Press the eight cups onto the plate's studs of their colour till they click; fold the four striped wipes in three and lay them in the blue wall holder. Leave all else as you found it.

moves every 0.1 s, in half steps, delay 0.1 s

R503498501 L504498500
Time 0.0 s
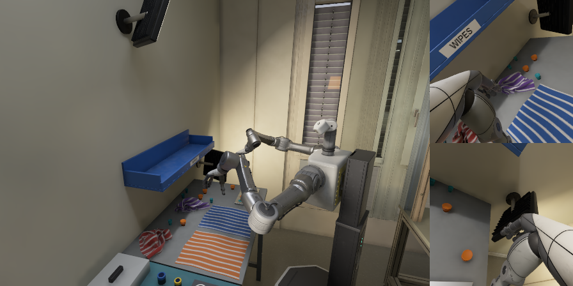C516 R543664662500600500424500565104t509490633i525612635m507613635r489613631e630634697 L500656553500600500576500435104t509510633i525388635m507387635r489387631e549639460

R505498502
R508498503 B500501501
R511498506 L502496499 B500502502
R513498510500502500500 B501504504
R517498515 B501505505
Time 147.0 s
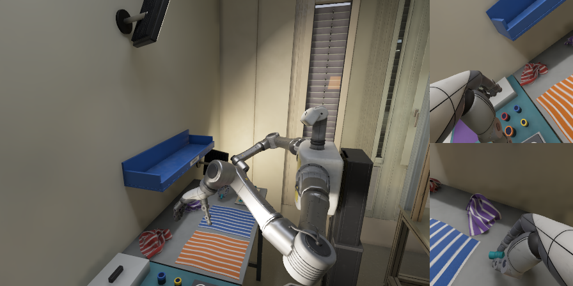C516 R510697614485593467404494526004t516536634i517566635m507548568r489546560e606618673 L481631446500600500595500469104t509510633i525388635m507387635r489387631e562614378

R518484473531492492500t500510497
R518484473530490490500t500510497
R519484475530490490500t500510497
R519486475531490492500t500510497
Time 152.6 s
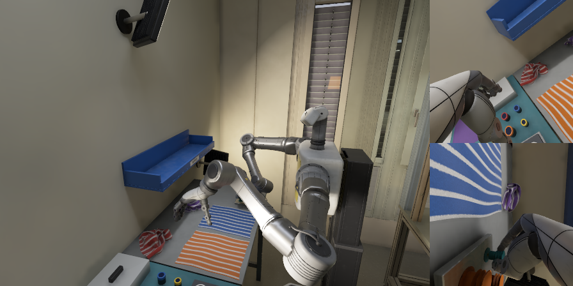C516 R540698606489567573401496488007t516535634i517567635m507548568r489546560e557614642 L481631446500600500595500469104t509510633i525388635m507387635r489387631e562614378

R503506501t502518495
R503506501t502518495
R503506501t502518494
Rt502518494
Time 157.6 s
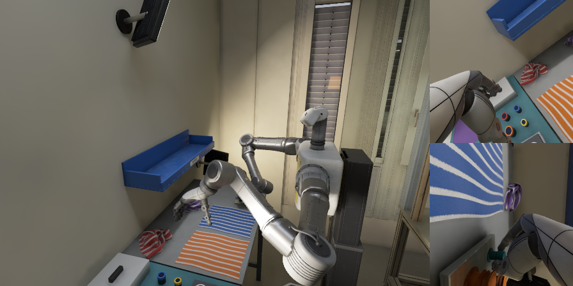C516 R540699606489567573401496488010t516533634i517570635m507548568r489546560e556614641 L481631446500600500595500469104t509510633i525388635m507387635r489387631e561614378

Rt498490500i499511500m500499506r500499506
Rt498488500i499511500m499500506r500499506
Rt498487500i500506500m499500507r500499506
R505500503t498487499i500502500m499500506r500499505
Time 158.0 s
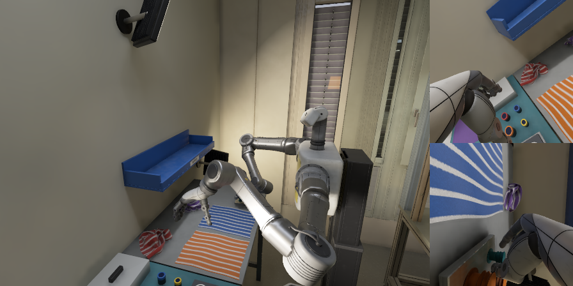C516 R540699606488567573401496488020t515527634i516581635m507547573r489545566e556614641 L481631445500600500595500469104t509510633i525388635m507387635r489387631e561614378

Rt498487499
Rt498486500m500500502
Rt498487500
Rt498487500
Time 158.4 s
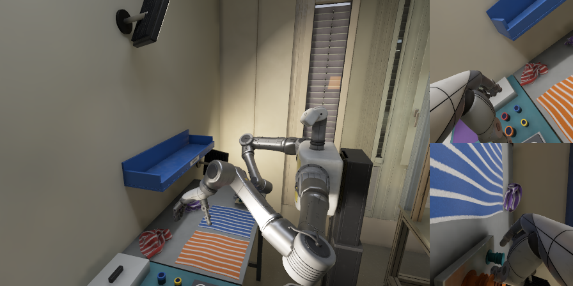C516 R539699606489567573401496488027t514522633i516583635m506547579r489544571e556613641 L481631445500600500595500469104t509510633i525388635m507387635r489387631e562614378

hold
Rt498488500
hold
Rt498488500
hold
Rt498489500
hold
Rt498490500
hold
R509500501t499491500e493496492
R506496500t499492500e489490487
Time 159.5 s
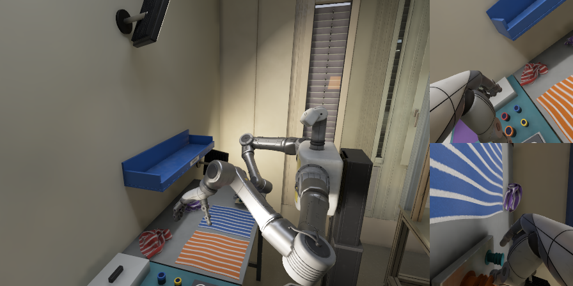C516 R539699606489567573401497488032t513517634i516583635m506547580r489544571e556613641 L481631446500600500595500469104t509510633i525388635m507387635r489387631e562614378

R503488497e483478480
R496478493t500498500e480468473
R487466487t500502500e473450469
R482460483498502501500t501507500e475440464
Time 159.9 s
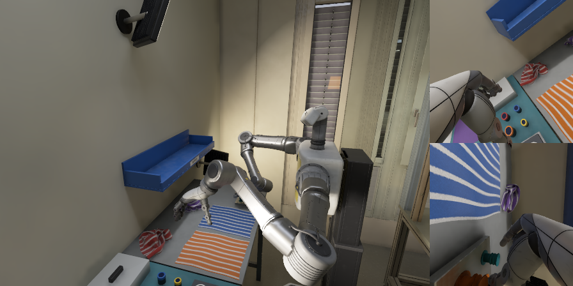C516 R539696605488567573401496488039t512510634i516583635m506547580r489544571e553608637 L481631446500600500595500469104t509510633i525388635m507387635r489387631e562614378

R476458485494504500500t501508500e482428472
R473468494484508501500e503438497
R471480501475512502500e521452525
R475494506471514501500
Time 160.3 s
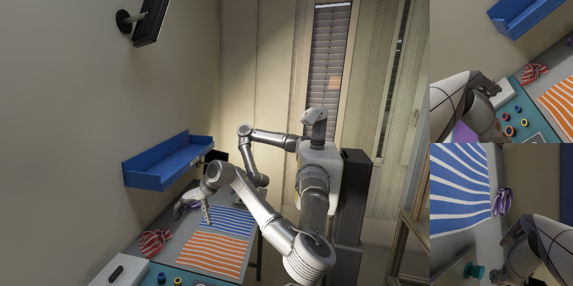C516 R533689602491573568400495492031t513518634i516583635m506547580r489544571e550595633 L481631445501600500595500469104t509510633i525388635m507387635r489387631e561614378

R473492507471514501500
R472492505471512501500
R472492503472512503500
R472492505472512503500
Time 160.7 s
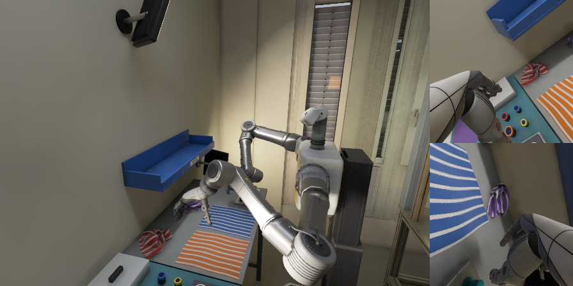C516 R527688603496585553400494503030t513518634i516583635m506547580r489544571e557590641 L481631446500600500595500469104t509510633i525388635m507387635r489387631e562614378

R475494506472514503500
R475494506470514504500
R475494506469512502500
R475494506471512501500
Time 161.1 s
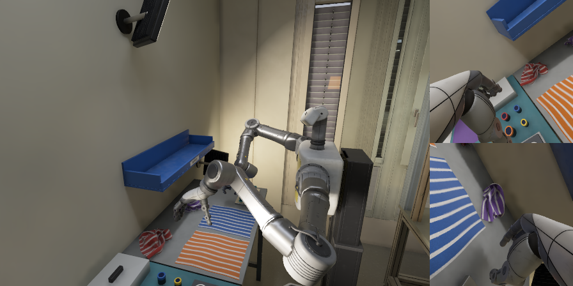C516 R522687603499594535401494514030t513518634i516583635m506547580r489544571e564589649 L481631446500600500595500469104t509510633i525388635m507387635r489387631e562614378

R475494506472512503500e540514537
R473494507472512503500
R475496508472512503500
R477496506473512503500
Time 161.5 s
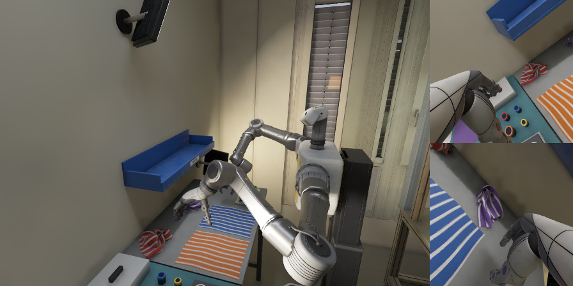C516 R516687603500599516403497524030t513518634i516583635m506547580r489544571e571590655 L481631446500600500595500469104t509510633i525388635m507387635r489387631e562614378

R482498504480510503500
R486496503484506503500
R492496503490504501500
R499498503
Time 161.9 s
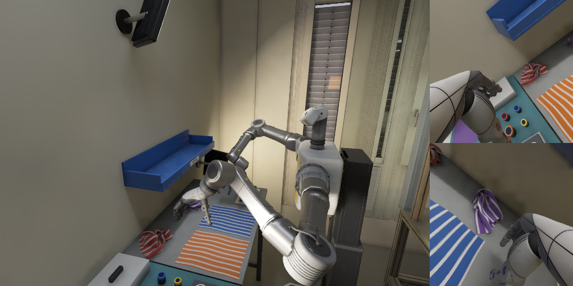C516 R512686603500600502405499530030t513518634i516583635m506547580r489544571e575591659 L481631446500600500595500469104t509510633i525388635m507387635r489387631e562614378

hold
R504500501498500501500
hold
hold
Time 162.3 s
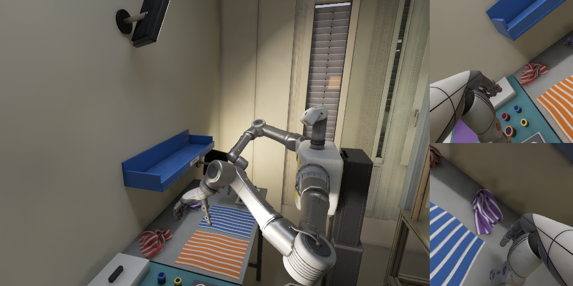C516 R511686603500600500405500531030t513518634i516583635m506547580r489544571e576592659 L481631446500600500595500469104t509510633i525388635m507387635r489387631e562614378

Ri500501500
Rt499495501i501507501m500501506r500499504
Rt497485502i504515502m499510532r500496520
Rt496477500i505524500m499539550r498520549
Rt497478498i506521498m500555543r497557554
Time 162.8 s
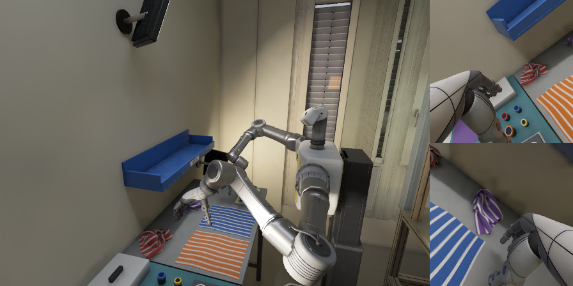C516 R512686603500600500405500531049t511508636i519595637m506551603r489540585e576592659 L481631446500600500595500469104t509510633i525388635m507387635r489387631e562614378

Ri505513498m501547520r499570535
Rm501526503r502543510
Rm501514501r502517499
Rr501507499
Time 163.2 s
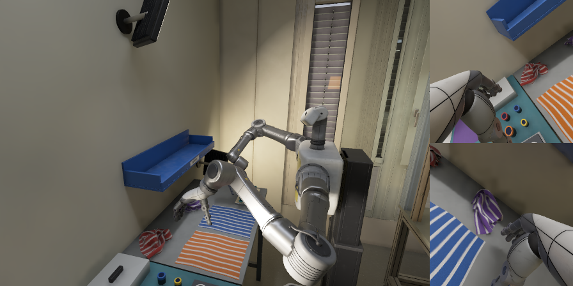C516 R512686603500600500405500531102t509490633i525612635m506606635r488607632e576592659 L481631446500600500595500469104t509510633i525388635m507387635r489387631e562614378

hold
R503496501m500501500 L503494501
R503486501e497488499 L503484501e498484501
R503470501e497472499 L504470501e498468501
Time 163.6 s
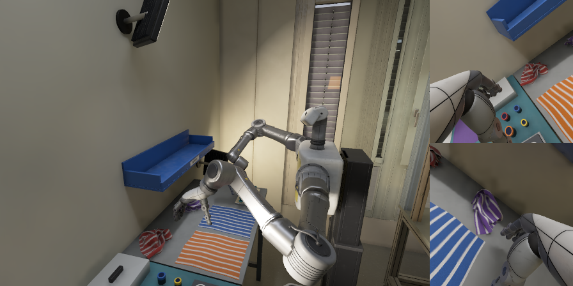C516 R512686603500600500405500531104t509490633i525611635m507613636r489613632e576592659 L481630446500600500595500469104t509510633i525388635m507387635r489387631e562614378

R503454501e497458499 L504454501e498454501
R503446501e499452498 L504444501e496446501
R503442501e500450500 L503442501e494444502
R503448501e499454498 L503448501e496448501
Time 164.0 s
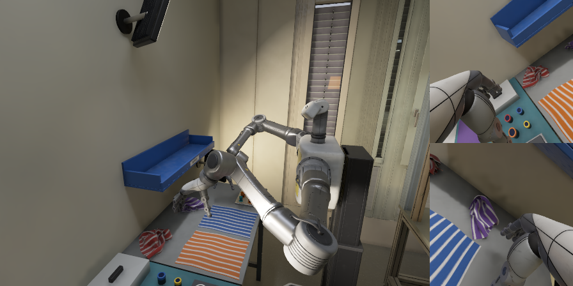C516 R511676603500600500405500531104t509490633i525611635m507613636r489613632e577583659 L481621445500600500595500469104t509510633i525388635m507387635r489387631e561606378

R503456501e497460499 L505456503e496454501
R503456501e497458499 L505454503e498454501
R503454501e497456499 L504452501e498452501
R503460501e495460497 L503458501e498454501
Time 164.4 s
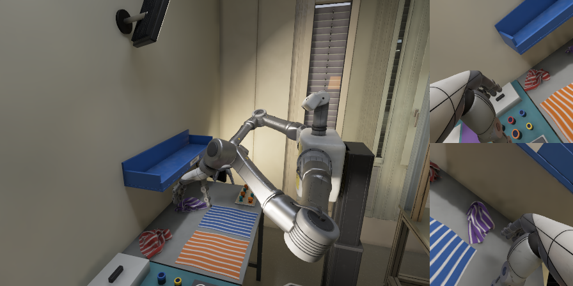C516 R511667603500600500405500531104t509490633i525611635m507613636r489613632e577574659 L481611446500600500595500469104t509510633i525388635m507387635r489387631e561597378

R503476501e493474498 L504476501e498466501
L503490501
hold
hold
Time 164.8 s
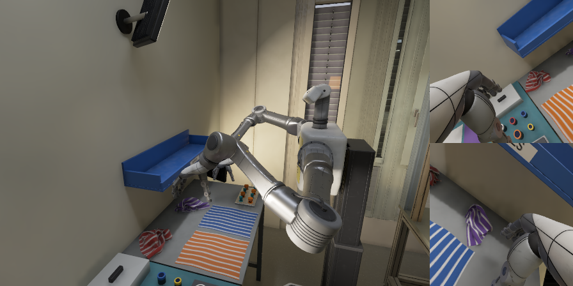C516 R511663603500600500405500531104t509490633i525611635m507613636r489613632e576568659 L481607445501600500595500469104t509510633i525388635m507387635r489387631e562590378

hold
hold
B496500500
B485500501
B472500501
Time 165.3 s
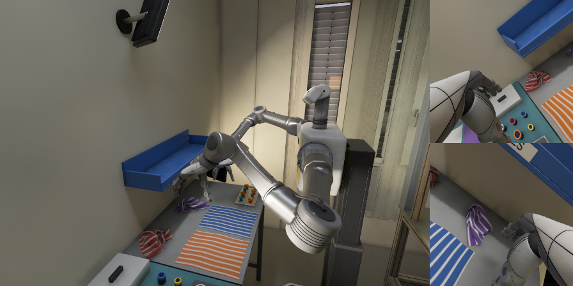C516 R512663603500600500405500531104t509490633i525611635m507613636r489613632e577568659 L481607446501600500595499469104t509510633i525388635m507387635r489387631e562590378

B466500502
B470500501
hold
hold
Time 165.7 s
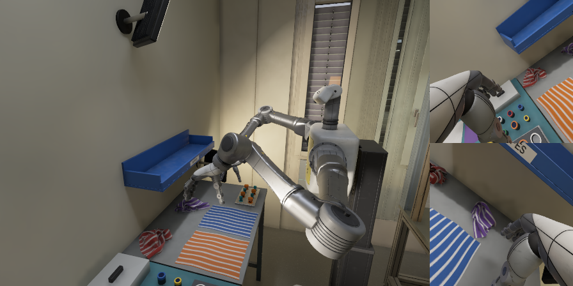C516 R524662598499600500405499530104t509490633i525611635m507613636r489613632e588568655 L494606440500600500595500469104t509510633i525388635m507387635r489387631e574591373

hold
hold
hold
hold
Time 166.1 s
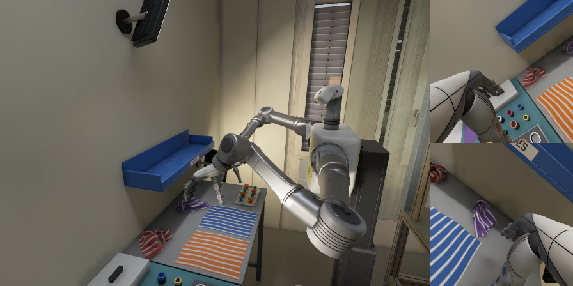C516 R522664599500600500405500530104t509490633i525611635m507613636r489613632e588568655 L491608442501600500595499469104t509510633i525388635m507387635r489387631e574590374

hold
hold
hold
hold
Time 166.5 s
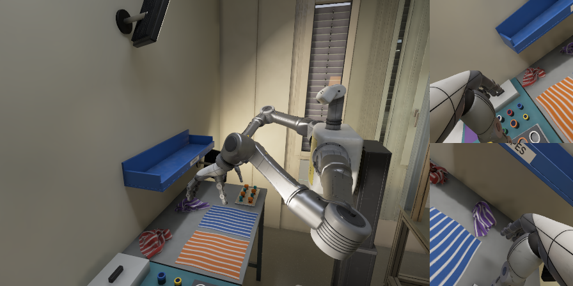C516 R524662598499600500405499530104t509490633i525611635m507613636r489613632e588568655 L495607441500600500595500469104t509510633i525388635m507387635r489387631e575590373

hold
R504504499t501506501i500498500m500497500r500496500 L509508516t500497501i500503501m500503500r500503500
R503510495t501509501i500495500m500493500r500493500 L511524532t501493501i500507501m500507500r500507500
R497522492t502511501i500493500m500490500r500491500 L507540552t502490500i500510500m500510500r500510500
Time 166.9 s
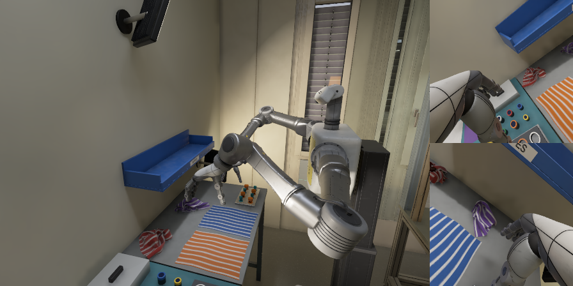C516 R523663598500600500405500530103t509492633i525609636m507612636r489612632e588568655 L493608442501600500595500469104t509509633i525388635m507388635r489388631e574590373

R493528492t502510500i500495499m500489500r500490500 L505550566t502490500i500510499m500511500r500510500
R493532492t502509500m500490500r500490500 L505556572t501491499i500509499m500511500r500510500
R495532491t501509500i500496499m500490500r500489500 L507556571t501491500i500509500m500510500r500510500e452532527
R495530491t502509500i500493500m500490500r500489500 L509556571t502490500i500510500m500510500r500511500
